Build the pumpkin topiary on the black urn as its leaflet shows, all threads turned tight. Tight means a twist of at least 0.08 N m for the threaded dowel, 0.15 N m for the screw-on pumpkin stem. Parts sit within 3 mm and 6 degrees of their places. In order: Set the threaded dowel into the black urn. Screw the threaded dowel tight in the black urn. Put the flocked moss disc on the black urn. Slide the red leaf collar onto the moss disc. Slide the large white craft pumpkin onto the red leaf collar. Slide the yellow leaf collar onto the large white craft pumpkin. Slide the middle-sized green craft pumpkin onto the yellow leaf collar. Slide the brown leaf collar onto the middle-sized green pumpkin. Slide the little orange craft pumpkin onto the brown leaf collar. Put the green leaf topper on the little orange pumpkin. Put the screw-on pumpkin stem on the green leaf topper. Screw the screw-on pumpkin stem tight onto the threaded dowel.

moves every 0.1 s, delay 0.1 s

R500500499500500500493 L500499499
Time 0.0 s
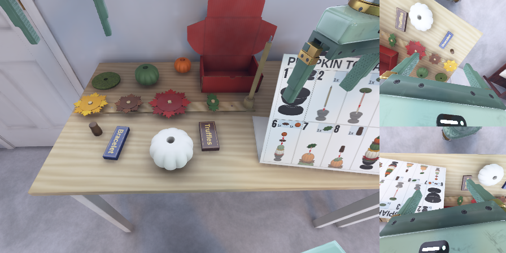C550 R560554315500600499403500474110e624511286 L451538336499600499403499474110e413502278 E485550

R497502500500504500500
R493504502500511500490e496504509
R489507504500518500500e493506514 L500500500
R486511506500523500489e492505515
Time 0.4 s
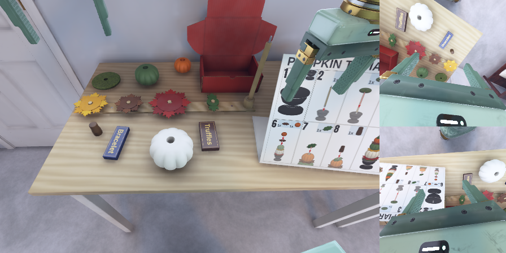C550 R558555316501600499401501485093e623512288 L451538336499600499403499474110e413502278 E485550

R484512506500526501500e491503514
R483512506500527501489e490502514
R483512506500527501500
R483512507501526500489
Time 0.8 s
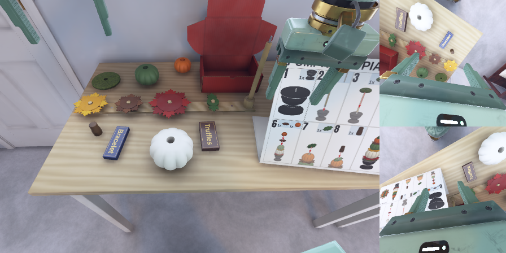C550 R551560319500600499403501524071e619513294 L451538336499600499403499474110e413502278 E485550

R484512506501526500500
R484512506500527501490
R484511507500527501500
R484512507500527501494
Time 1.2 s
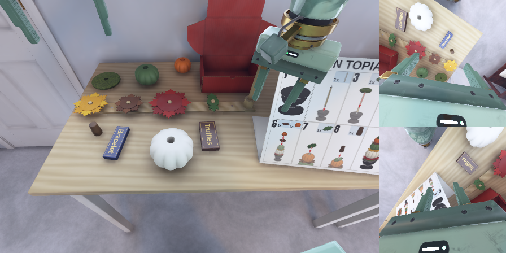C550 R544566322500600499421501561050e614514301 L451538336499600499403499474110e413502278 E485550

R485510505501523501500
R489508503501518501500
R494504502500511500500
R498501501
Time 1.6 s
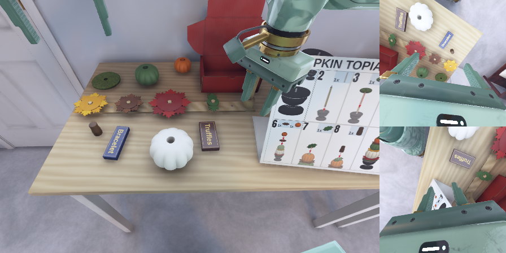C550 R538570324500600500443500582044e609515306 L451538336499600499403499474110e413502278 E485550

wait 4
R500499499
hold
hold
R500499499
R500497499 L500498499
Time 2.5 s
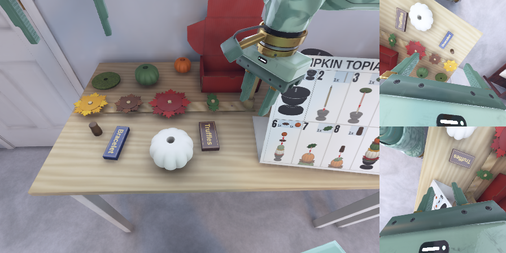C550 R538570325500600499444500583044e608515306 L451538336499600499403499474110e413502278 E485550

R500493499e501495498 L500493498e502491496
R500488498e501491497 L501487498e504483494
R501482498501500500500e500487497 L501481498501500500500e506478494
R501479498e500483496 L500477498e507476493
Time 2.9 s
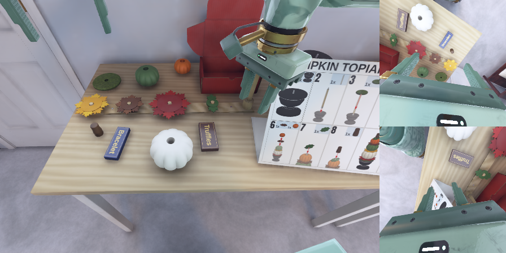C550 R538569326500600500444500583044e608517307 L451538337500600499403499475110e413502278 E485550

R500475499e499481495 L500475499e509476494
R500474500e499480495 L500474500e510476495
R500477499e499481496 L500477499e508479496
R500479499e499481496 L500479499e506481496
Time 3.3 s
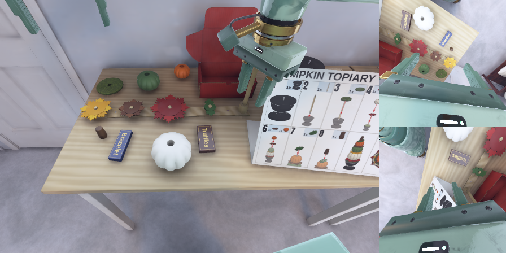C550 R537568330500600500444500583044e606517309 L450536341500600500403499475110e416500279 E485550

R500479500e499480496 L500479499e506481497
R500479500e499480496 L500479500e507480497
R500479499e499479496 L500479500e507479497
R500479499e499478496 L500478499e507480497
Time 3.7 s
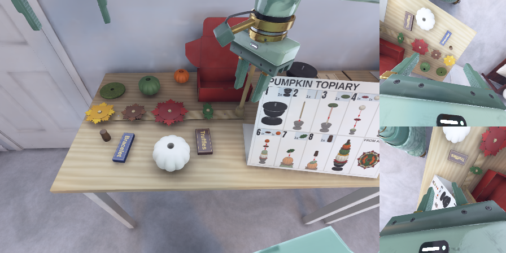C550 R536568333500600500444500583044e605518311 L449536345500600500403499475110e418501282 E485550

R500480499e499480496 L500480499e506482497
R500481500e499482497 L500482500e506483498
R500480500e499481497 L500480500e506483498
R500481500e499482497 L500481500e506483498
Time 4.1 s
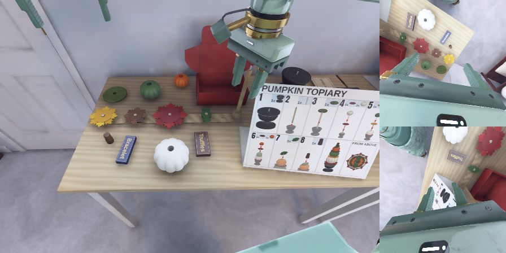C550 R535568337500600500444500583044e603518313 L448536348499600500403499475110e421501283 E485550

R500483499e500483497 L500483499e505484499
R500482500e500483497 L500482500e505484499
R500480500e499481497 L500480500e506483499
R500480500e499481497 L500480500e506483499
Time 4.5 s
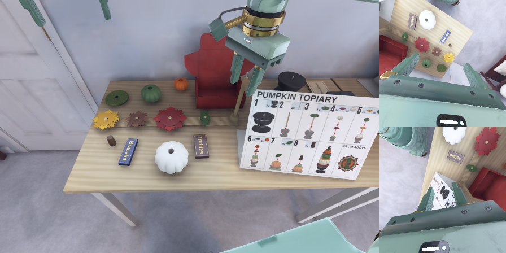C550 R534568339500600500444500583044e602519314 L448536350500600500403499475110e422502285 E485550

R500482499e499482498 L500482500e505485500
R500481500e499481498 L500481500e506484500
R500483500e499483498 L500483500e505485500
R500486499e499485499 L500486500e503487500
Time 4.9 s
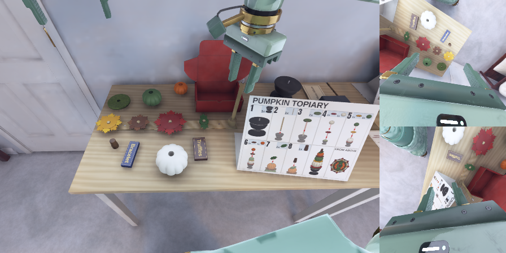C550 R534569342500600500444500583044e601519315 L447537353500600500403499475110e424504287 E485550

R500491499e500489499 L499492500e500490501
L499497500499500500500e501497501
hold
R500500501499500500500
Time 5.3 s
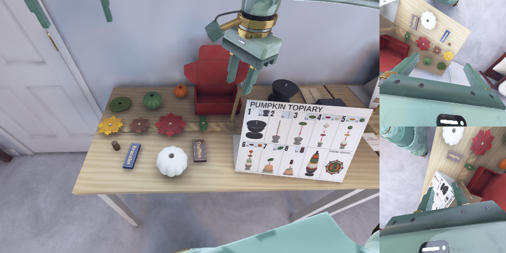C550 R533571343500600500444500583044e600519316 L446539354500600499403499475110e425505289 E485550

R500499500
hold
hold
B501495502
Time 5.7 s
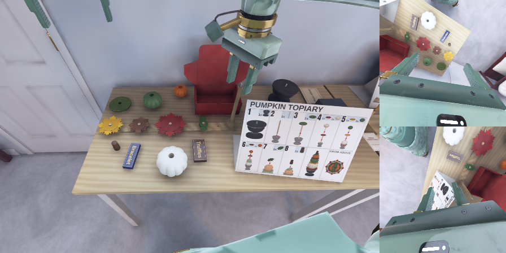C550 R533571343500600499444501583044e600519316 L446539354500600499403499475110e425505289 E485550

B502488505
B503480509
B504473512
B506465515
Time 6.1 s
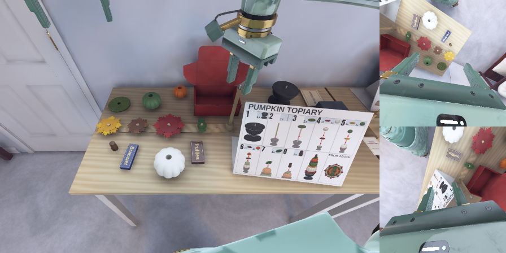C550 R533571343500600499444501583044e600519315 L447539354500600499403499475110e424505289 E485550

B507459518
B508454521
L501500500 B509449523
B509445524
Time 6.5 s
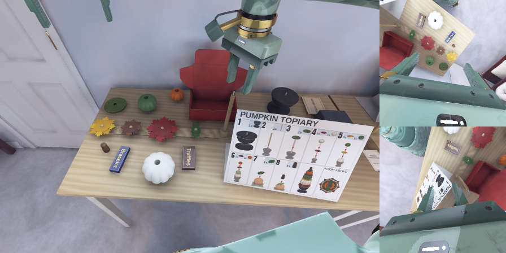C550 R533571343500600499444500583044e599519314 L447539354500600499403499475110e423505288 E485550

B509443525
B510441526
B510441526
B510442525
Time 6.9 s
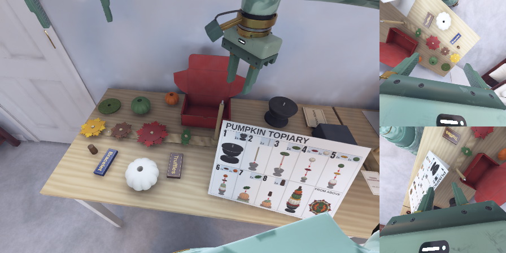C550 R533571343500600499444500583044e598519314 L446539354500600499403499475110e422505288 E485550

B510444524
B509448523
B508452521
B507457519
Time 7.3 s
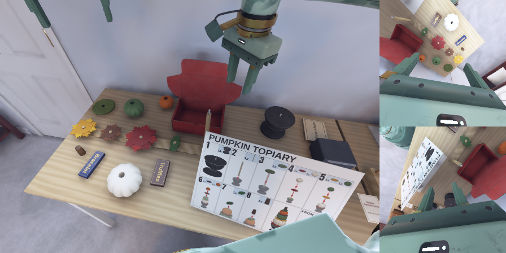C550 R533571343500600499444500583044e598519314 L446539354499600499403499475110e423505288 E485550

B506463517
B505470513
B504477510
B502485506
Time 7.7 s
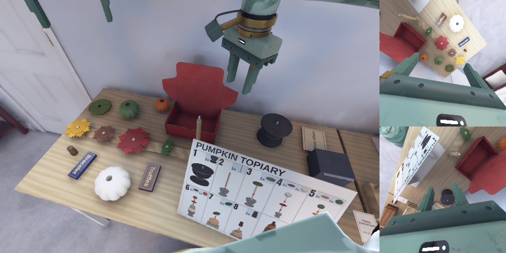C550 R533571343500600499444500583044e599519315 L446539354499600499403499475110e424505288 E485550

B501493503
hold
hold
hold
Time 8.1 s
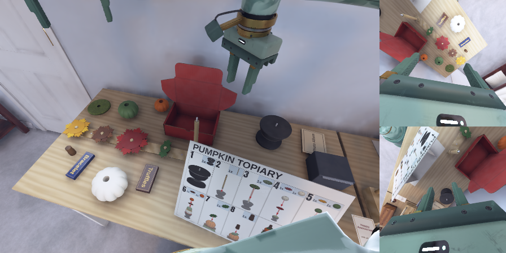C550 R533571343500600499444500583044e600519316 L446539354499600499403499475110e425505289 E485550

hold
R497505501500506500500
R491510503500513500500
R487515505500519500500
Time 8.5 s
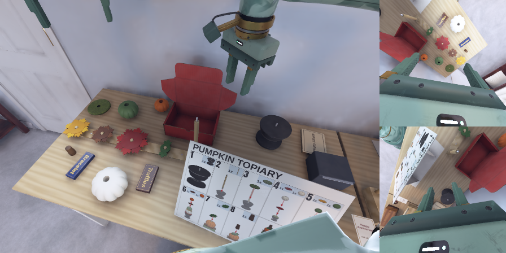C550 R532573343500600499450501586044e599519317 L446539354499600499403499475110e425505289 E485550

R485519506500523500500
R485520506500525500500
R485520506501526500500
R484520506501525500500
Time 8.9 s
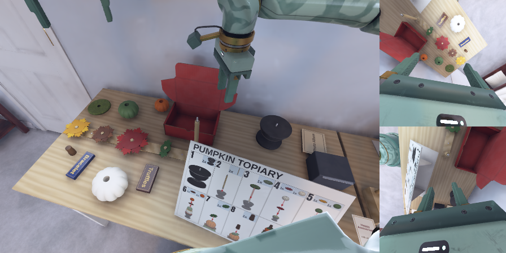C550 R526581346500600499483501599044e594524321 L446539354499600499403499475110e425505289 E485550

R484520506501525501500
R484520506500525501500
R484520506500525500500
R485520507501526500500
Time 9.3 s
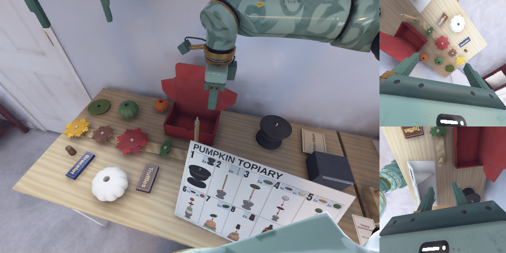C550 R519590349500600499521501598044e587530325 L446539354499600499403499475110e425505289 E485550

R485520506501525500500
R485520505500523501500
R487521505500520501500
R493521503501512500500
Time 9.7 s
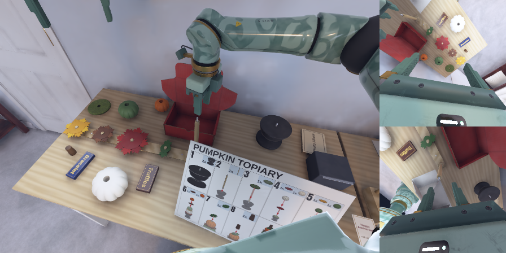C550 R512599352500600499555501584044e580537327 L447539354499600499403499475110e425505289 E485550

R497519501501505500500
R500512500
R501505499
R500501499
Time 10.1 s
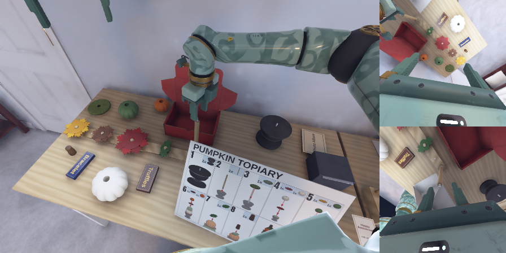C550 R511606353500600500561500579044e578542328 L446539354500600499403499475110e425505289 E485550

hold
hold
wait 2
R498504496
R496510493
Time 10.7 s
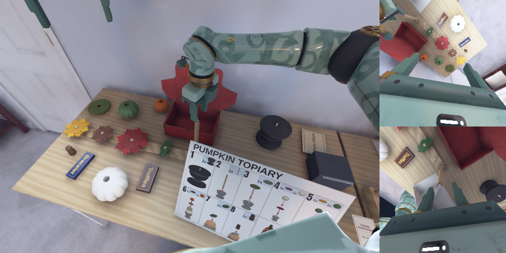C550 R511606353500600500561500579044e578542328 L446539354500600499403499475110e425505289 E485550

R497515494
R499518497
R500521499
R500523499
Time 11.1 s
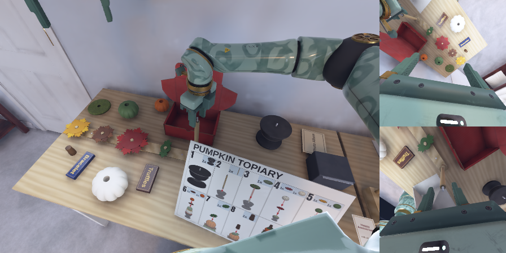C550 R509612351500600500561500579044e577546328 L447539354500600499403499475110e425505289 E485550

R500521500500500500500
R501517499
R501509499
hold
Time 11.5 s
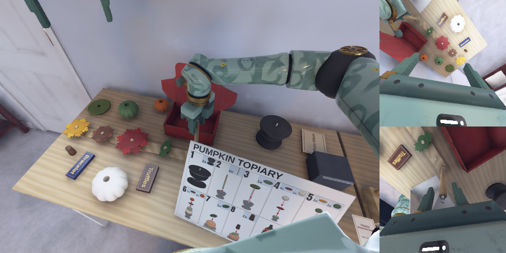C550 R510621351500600500561500579044e576551327 L447539354500600499403499475110e425505289 E485550

hold
R500499499500500500463
hold
hold
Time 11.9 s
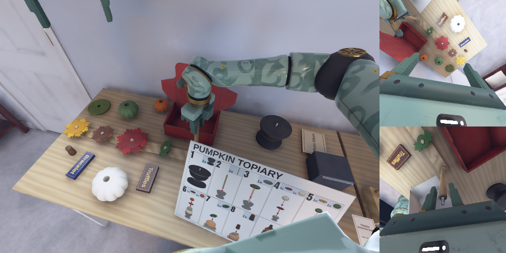C550 R510622350500600500561500579017e576551327 L446539354500600499403499475110e425505289 E485550

hold
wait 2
R500490500
R500480500
R500473500
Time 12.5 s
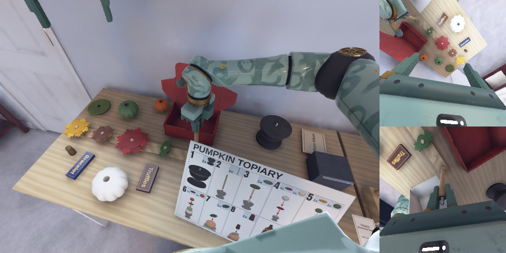C550 R510621350500600500561500579015e576550327 L446539354500600499403499475110e425505289 E485550

R502470500
R513471502500503500500
R527476505500505500500
R539482509500507500500
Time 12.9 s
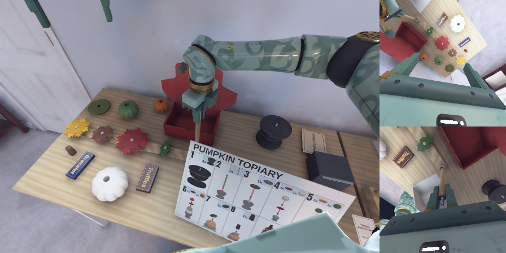C550 R512609351500600500563500578015e580543327 L447539354500600499403499475110e425505289 E485550

R547487510500508500500
R549489511500509500500
R549489511500509499500
R549489510500509499500
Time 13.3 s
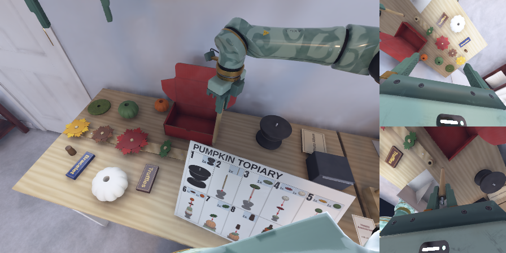C550 R531602355499600500571500570015e595540322 L446539354500600499403499475110e425505289 E485550

R549489510500509499500
R549489511500509500500
R549489511500509500500
R550489511500509499500
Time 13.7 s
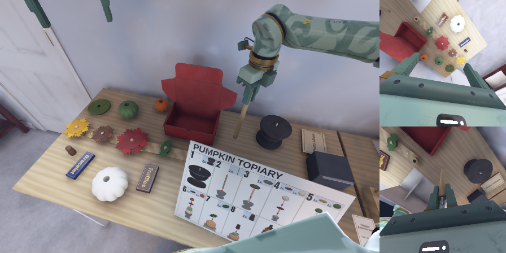C550 R552598360500600500580500560015e608537314 L446539354500600499403499475110e425505289 E485550

R548488511500508499500
R548488510500509499500
R549489510500509499500
R550489511500509500500
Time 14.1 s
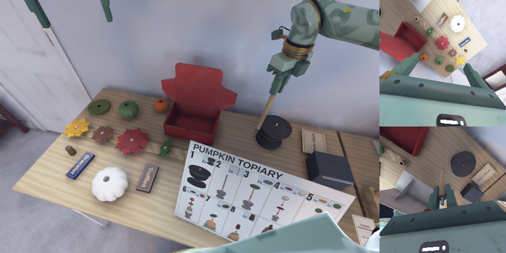C550 R573593365500600500587500549015e616535307 L446539354500600499403499475110e425505289 E485550

R548489511500509500500
R542492509500508499500
R534497507501506499500
R520506504
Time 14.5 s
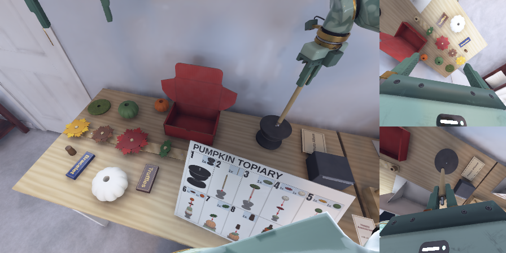C550 R594589370500600500593501537015e620534302 L446539354500600499403499475110e425505289 E485550

R507513501
R501511500
R500505500500501500500
hold
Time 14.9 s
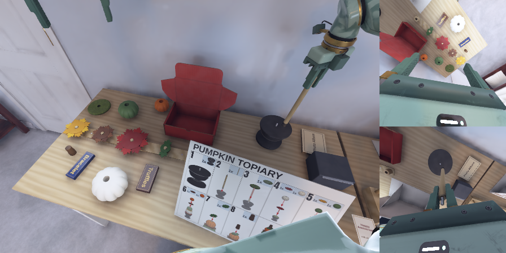C550 R599593371500600500594500534015e621536302 L446539354500600499403499475110e425505289 E485550

hold
hold
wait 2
R495499505
R491499510
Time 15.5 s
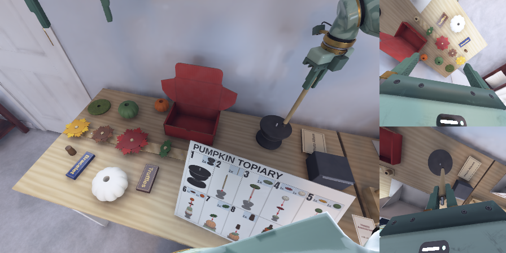C550 R599593371500600500594500533015e621536302 L446539354500600499403499475110e425505289 E485550

R491499511500499500500
R493500509
R496502504500500500500
R499503501
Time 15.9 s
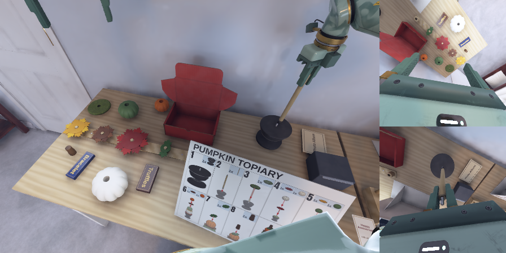C550 R596593375500600500594500534015e617536306 L447539354500600499403499475110e425505289 E485550

hold
hold
R499499499
hold
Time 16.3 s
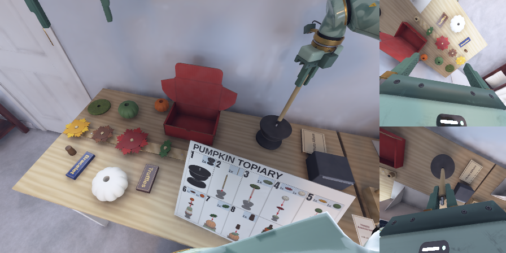C550 R596594376500600500594500534015e616536307 L446539354499600499403499475110e425505289 E485550

R500500499
R500502500
R500503500
R500504499
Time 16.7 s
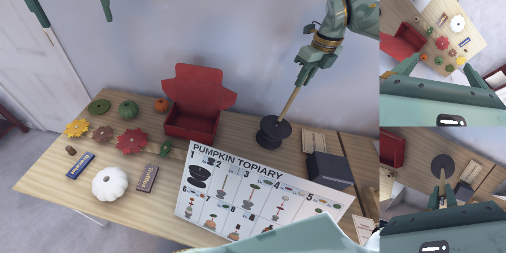C550 R596595376500600500594500534015e616536307 L446539354500600499403499475110e425505289 E485550

R500504499
R500504499
R500504499
R500504500
